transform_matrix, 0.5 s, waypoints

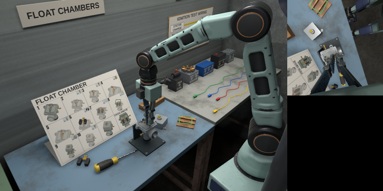R 414 193 146, 0 0 -100, -100 -3 0, 7. Base. Camera -198 622 719, 71 -47 -52, -56 -82 -3
matrix: 0.026 -1.000 -0.005 0.414 -1.000 -0.026 -0.001 0.193 0.001 0.005 -1.000 0.146; gripper: 0.007
base: 0.000 0.000 0.000

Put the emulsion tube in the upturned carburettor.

matrix: 0.043 -0.999 -0.004 0.420 -0.999 -0.043 -0.001 0.188 0.001 0.004 -1.000 0.158; gripper: 0.019
